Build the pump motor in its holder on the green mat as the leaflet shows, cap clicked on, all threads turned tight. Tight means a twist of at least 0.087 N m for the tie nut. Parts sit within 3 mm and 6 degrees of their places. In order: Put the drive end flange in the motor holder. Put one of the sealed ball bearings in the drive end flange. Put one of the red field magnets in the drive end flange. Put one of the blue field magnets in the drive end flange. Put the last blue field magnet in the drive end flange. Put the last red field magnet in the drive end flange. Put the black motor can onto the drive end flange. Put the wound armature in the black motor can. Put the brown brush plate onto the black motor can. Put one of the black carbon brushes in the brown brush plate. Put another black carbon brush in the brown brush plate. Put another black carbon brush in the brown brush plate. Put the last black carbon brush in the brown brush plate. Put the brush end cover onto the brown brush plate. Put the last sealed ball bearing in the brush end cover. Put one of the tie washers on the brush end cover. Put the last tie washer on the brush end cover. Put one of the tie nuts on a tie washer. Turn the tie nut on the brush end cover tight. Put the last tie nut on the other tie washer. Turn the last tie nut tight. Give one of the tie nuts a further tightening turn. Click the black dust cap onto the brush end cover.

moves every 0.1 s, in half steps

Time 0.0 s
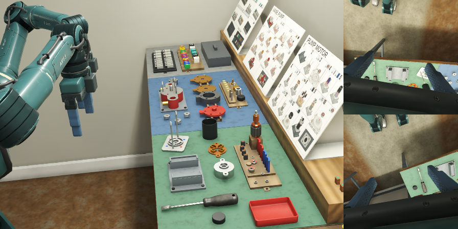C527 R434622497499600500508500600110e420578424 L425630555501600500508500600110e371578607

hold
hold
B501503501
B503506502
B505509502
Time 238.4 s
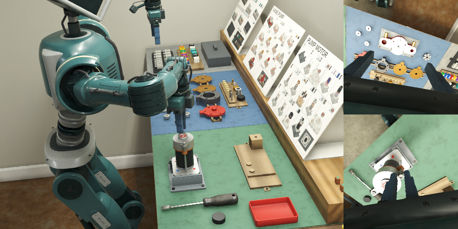C527 R492671569499600500524500597016e475605496 L472635707501600501485499599110e402584735

R500500500500378500500
R500500500500378500500e500498500
R500500500500380500500
R500500500500380500500
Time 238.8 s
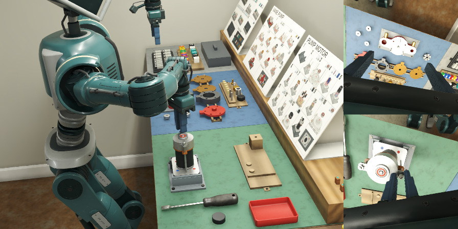C527 R492671569499600500441499580016e475606496 L472635707501600501485500599110e402584735

R500500500500380500500e502506499
R500502500500378500500
R500500500500378500500e500500500
R500500500500380500500
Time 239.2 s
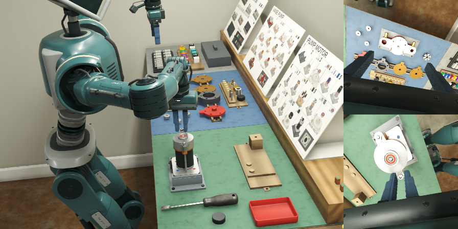C527 R492671569499600500400499506016e476607496 L472635707501600501485499599110e402584736

R500500500500380500500
R500500500501378502500e499502498
R500500500501378502500
R500500500500380500500
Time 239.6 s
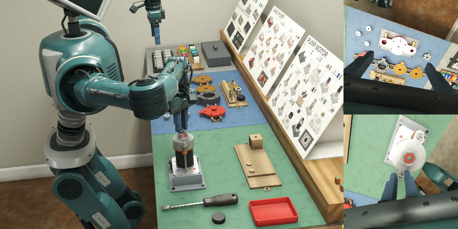C527 R492671569498600500431499427016e476607496 L472635707501600501485499599110e402584735

R500500500502380499500e499506498
R500500500502378499500
R500500500500378500500e500498500
R500502500500380500500
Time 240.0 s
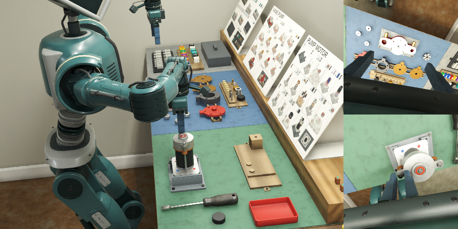C527 R492671569499600500512500401016e476608496 L472635707501600501485499599110e402584735

R502500499500388500494
R500500500500428500500
R500500500500472500494
R500500500500494500496
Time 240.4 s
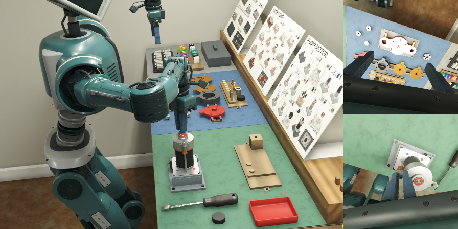C527 R492671569499600500561500421011e476609496 L472635707501600501485499599110e402584735

hold
R500500500500502500497
R500500500500510500497
R500500500500548500500e500496500
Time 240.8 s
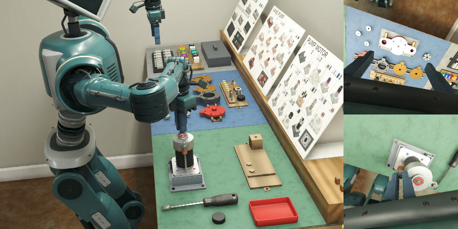C527 R492671569499600500559500419009e476609496 L472635707501600501485499599110e402584735

R500500500500592500500
R500500500500616500500e498490501
R500500500500620500500
R500500500500622500500
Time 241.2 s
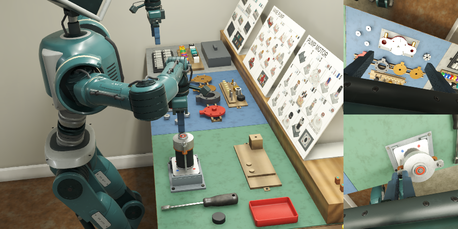C527 R492671569499600500489500401009e476608496 L472635707501600501485500599110e402584735

R500500500500622500500
R500500500498620501500e503496501
R500500500498620501500
R500500500500622500500e498492501
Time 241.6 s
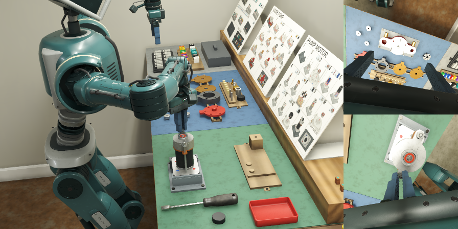C527 R493671569499600500417499444009e476608496 L472635707501600501485499599110e402584736

R500500500500622500500
R499500498498620501497
R499500498498620501500e501494502
R499500498498622501500
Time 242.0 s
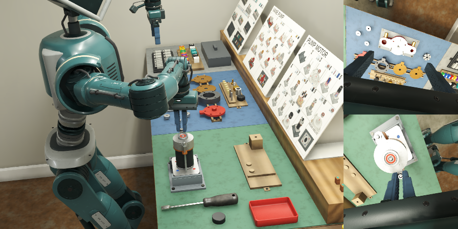C527 R493671569499600500404499528009e476607496 L472635707501600501485500599110e402584735

R499500498500622500500
R499500498500620500500e499494503
R499500498498620501500
R500500500498622501500
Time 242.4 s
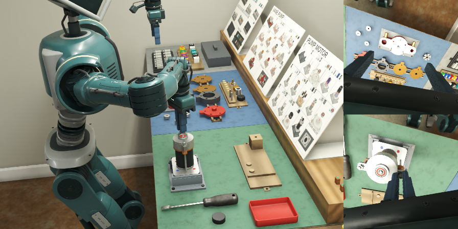C527 R493671569499600500460500592009e475606496 L472635707501600501485499599110e402584735

R498500501500622500500e501496502
R498500501500620500500
R498500501500620500500e498490501
R498500501500620500500
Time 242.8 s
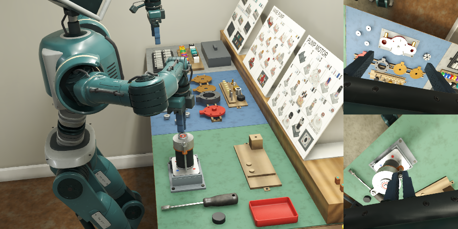C527 R493671569499600500544501590009e475605497 L473635707501600501485499599110e402584736

R498500501500622500500
R498500501500622500500
R498500501500612500500e500496500
R498500501500572500500
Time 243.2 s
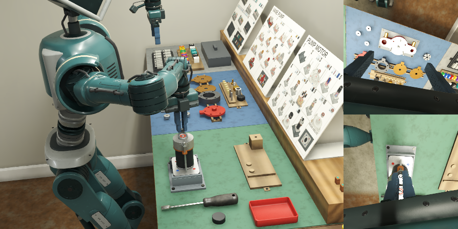C527 R493671569499600500597501525009e475604497 L473635707501600501485499599110e402584735

R500500500500528500500
hold
hold
R500500500500500500507
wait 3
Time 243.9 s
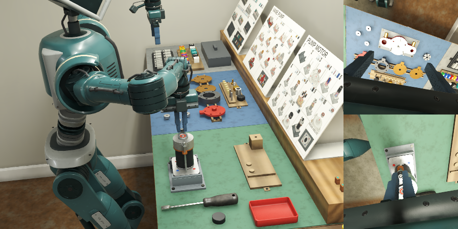C527 R493671569499600500599501513009e475604497 L472635707501600501485499599110e402584736

hold
hold
R500500500500474500500
R500500500500428500500e501502502
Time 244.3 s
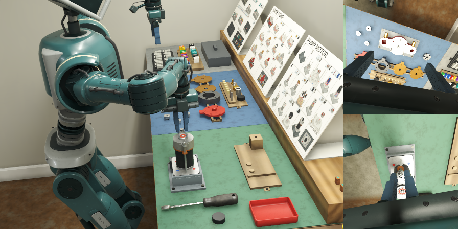C527 R493671569499600500597501526016e475604497 L472635707501600501485499599110e402584736

R500500500500392500500
R500500500500380500500e500502500
R500500500500380500500
R500500500501380502500
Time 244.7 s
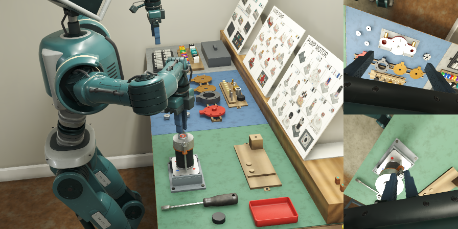C527 R493671569499600500544501590016e475605496 L472635707501600501485500599110e402584735

R500500500501378502500e500502500
R500500500500378500500
R500500500500380500500
R500500500500380500500e502506499
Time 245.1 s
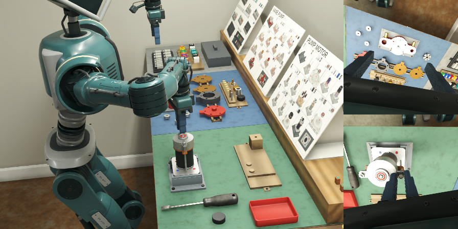C527 R492671569499600500460500591016e476606496 L472635707501600501485499599110e402584735

R500500500500380500500
R500500500500378500500e500500500
R500500500500378500500
R501498502500378500500
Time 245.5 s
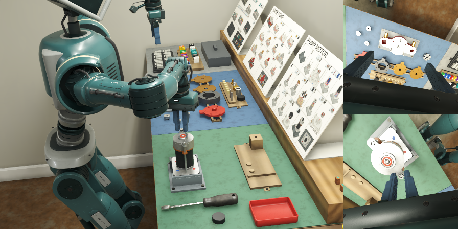C527 R493671569499600500404499527016e476606496 L472635707501600501485500599110e402584735

R498500501501380502500e500500500
R500500500500380500500
R500500500500380500500
R500500500500378500500
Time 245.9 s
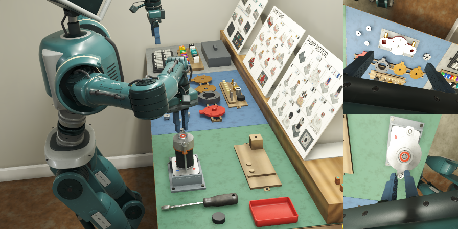C527 R492671569499600500417499444016e476607496 L472635707501600501485500599110e402584735

R500500500500378500500e500500500
R500500500500380500500
R500500500500380500500
R500502500501380502500
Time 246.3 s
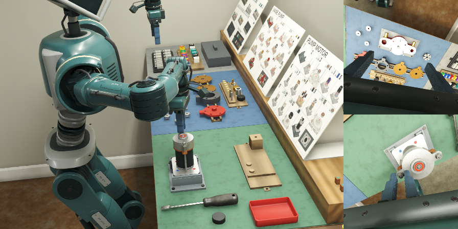C527 R492671569499600499489499401016e476608496 L472635707501600501485499599110e402584735

R502500499501378502500e499500498
R500500500502378499500
R500500500502404499494
R500500500500452500500
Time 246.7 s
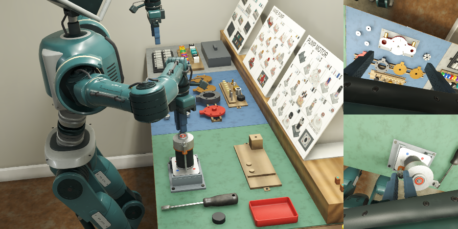C527 R492671569499600500560501420010e476609496 L472635707501600501485500599110e402584735

R502500499500488500495
R500500500
R500500500500500500497
R500500500500500500497
R500500500500526500497
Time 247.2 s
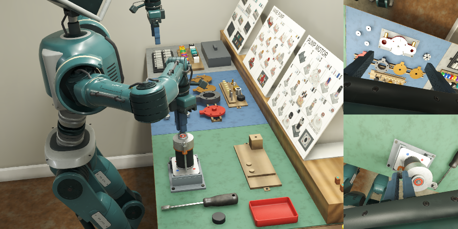C527 R493671569499600500561501421009e476609496 L472635707501600501485499599110e402584735

R500500500500574500500e500496500
R500500500500608500500
R500500500500618500500e499490503
R500500500500620500500
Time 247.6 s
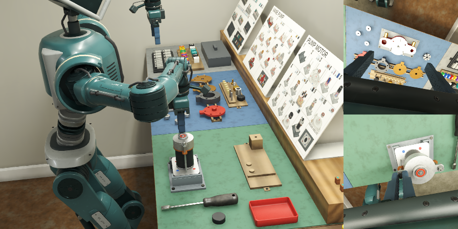C527 R493671569499600500500500400009e476608496 L472635707501600501485499599110e402584736

R500500500498622501500
R500500500498622501500
R500500500500620500500e501496502
R500500500500620500500
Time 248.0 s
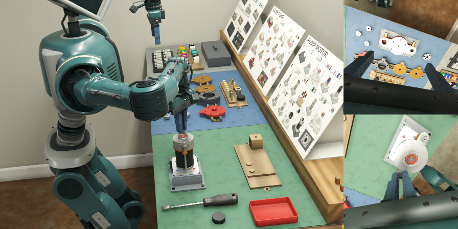C527 R493671569499600500423499436009e476608496 L472635707501600501485499599110e402584736

R500500500500622500500
R500500500498622501500e501494502
R500500500498620501500
R500500500500620500500
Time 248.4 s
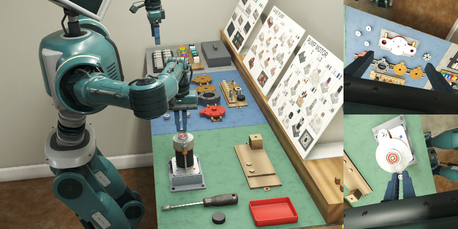C527 R493671569499600500402499518009e476607496 L472635707501600501485500599110e402584736

R500500500500622500500e498490501
R500500500500622500500
R500500500498620501500
R500500500500620500500
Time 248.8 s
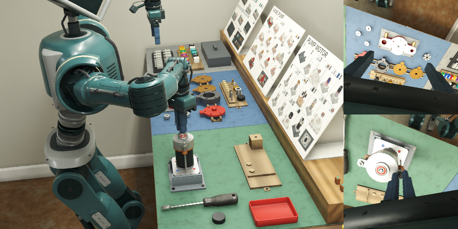C527 R493671569499600500450500587009e476606496 L472635707501600501485500599110e402584735

R500500500500622500500e500496500
R500500500500622500500
R500500500500620500500e499492503
R500500500500620500500
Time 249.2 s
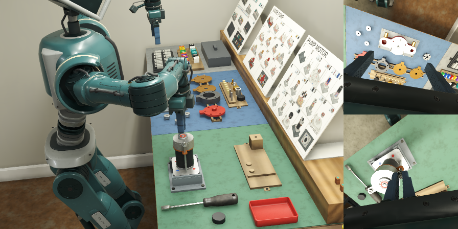C527 R493671569499600500534500594009e475605496 L472635707501600501485499599110e402584736

R500500500500622500500
R500500500500622500500e501496502
R500500500500620500500
R500500500500594500507
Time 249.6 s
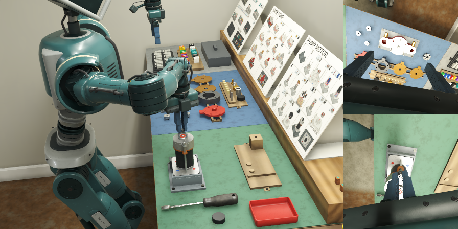C527 R493671569499600500594501534009e475604496 L472635707501600501485499599110e402584736

R500500500500548500500
R500500500500514500500
hold
R498500501500474500500e499492503
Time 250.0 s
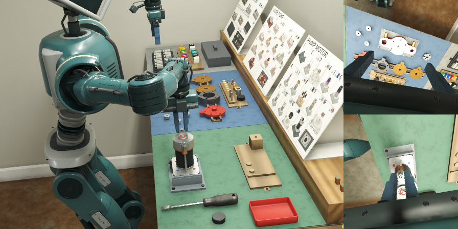C527 R493671569499600500599501513016e475604496 L472635707501600501485499599110e402584736

R500500500500428500500
R500500500500392500500
R500500500500380500500
R500500500500378500500e502504499
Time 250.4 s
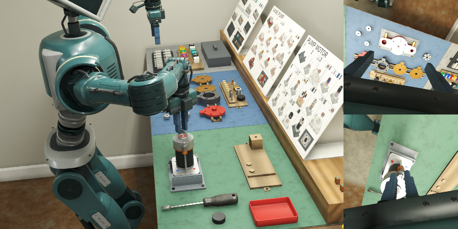C527 R492671569499600500570501571016e475605496 L472635707501600501485500599110e402584735

R500500500500380500500
R500500500500380500500
R500500500500378500500e500502500
R500500500500378500500
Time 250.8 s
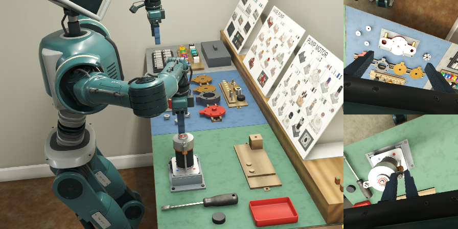C527 R493671569499600500491500600016e476606496 L472635707501600501485499599110e402584736

R500500500500380500500
R500500500500380500500e500502500
R500500500500378500500
R500500500500378500500
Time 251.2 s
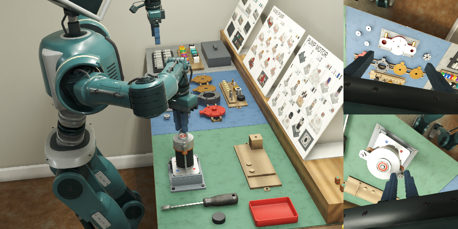C527 R493671569499600500418499557016e476606496 L472635707501600501485499599110e402584735

R499500498500380500500e500504500
R500500500500380500500
R500500500500378500500
R500500500500378500500e500502500
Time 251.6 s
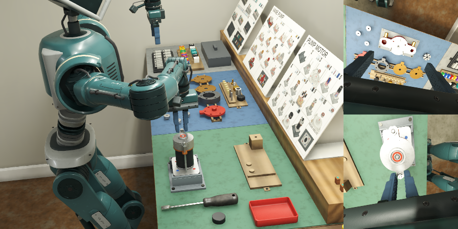C527 R492671569499600500404499474016e476608496 L472635707501600501485499599110e402584736

R502500499500380500500
R500500500500380500500
R500500500500380500500e500502500
R500500500500378500500
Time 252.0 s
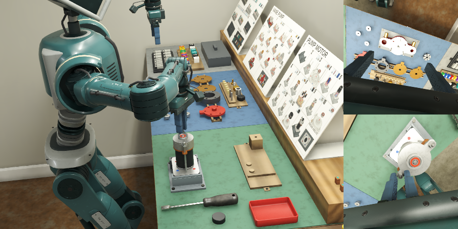C527 R492671569499600500458499409016e476608496 L472635707501600501485499599110e402584736

R500500500500378500500
R500500500500380500500e499500498
R500500500500380500500
R500498500500404500494
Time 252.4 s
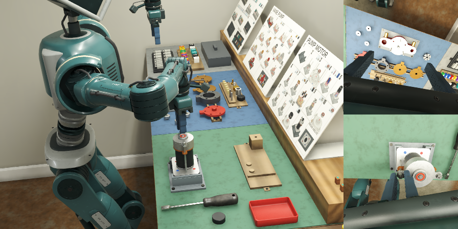C527 R493671569499600499542500409016e476609496 L472635707501600501485499599110e402584735

R500500500501450502500
R500500500501486502494
R500500500500500500497
hold
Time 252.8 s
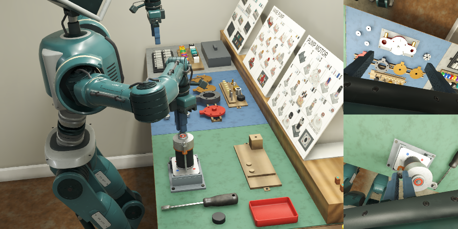C527 R492671569499600500561501421010e476609496 L472635707501600501485499599110e402584735

R500500500500502500497
R500500500500500500497
R500500500500500500497
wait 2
R500500500500548500500
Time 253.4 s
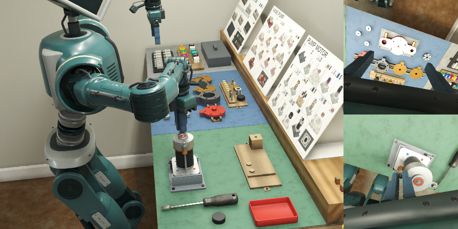C527 R492671569499600500559500419009e476609496 L472635707501600501485499599110e402584735

R500500500500598500500e497492499
R500500500500620500500
R500500500500620500500
R500500500500620500500
